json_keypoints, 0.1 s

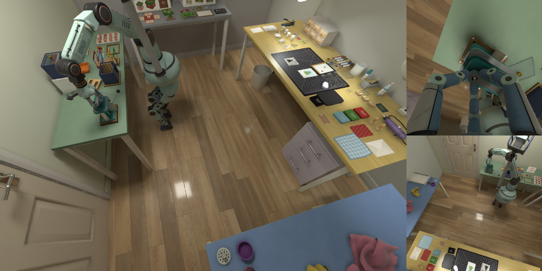R 279 523 988, 1 0 -100, 11 -99 0, 19, tips 0 -18 145, 16 9 145, -14 8 145. Base. Camera -240 1318 1760, -10 -50 -86, -98 18 1
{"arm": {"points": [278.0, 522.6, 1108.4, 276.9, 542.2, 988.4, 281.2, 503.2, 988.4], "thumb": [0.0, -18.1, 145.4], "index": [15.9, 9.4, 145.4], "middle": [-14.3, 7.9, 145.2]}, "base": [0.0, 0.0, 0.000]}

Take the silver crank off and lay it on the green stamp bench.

{"arm": {"points": [278.0, 522.6, 1124.5, 277.8, 534.9, 1004.5, 280.4, 510.6, 1004.5], "thumb": [0.0, -8.0, 140.4], "index": [2.6, 0.5, 138.2], "middle": [-1.4, 1.0, 138.2]}}
